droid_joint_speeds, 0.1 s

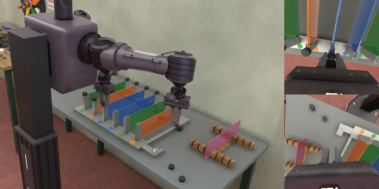R joints 106 77 -120 116 -76 -3 102, 384 -359 181, 0 0 -100, -42 91 0, 16. L joints 89 21 -113 121 -70 -13 12, 306 51 127, 0 0 -100, 8 -100 0, 29. Torso joints 782. Base. Camera -628 -1069 891, 66 61 -44, 69 -72 6

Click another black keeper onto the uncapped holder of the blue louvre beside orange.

[0.00, 0.00, 0.00, 0.00, 0.00, 0.00, 0.00, 0.85, -0.01, 0.00, 0.00, 0.00, 0.00, -0.01, 0.01, 0.65, 0.000, 0.000, 0.000, 0.00]
